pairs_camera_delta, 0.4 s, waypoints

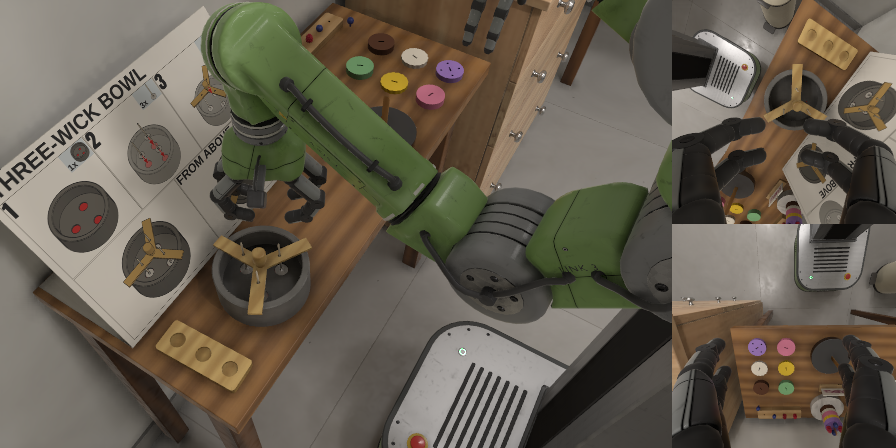R 262 -338 945, -1 57 82, -51 70 -50, 126, tips 18 -74 147, 18 74 147, -18 74 147, -18 -74 147. L -82 -19 742, -1 57 82, -100 -4 1, 37, tips 18 26 130, 18 -26 131, -18 -26 130, -18 26 131. Base. Camera 793, 1 -57 -82

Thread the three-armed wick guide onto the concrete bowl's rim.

done
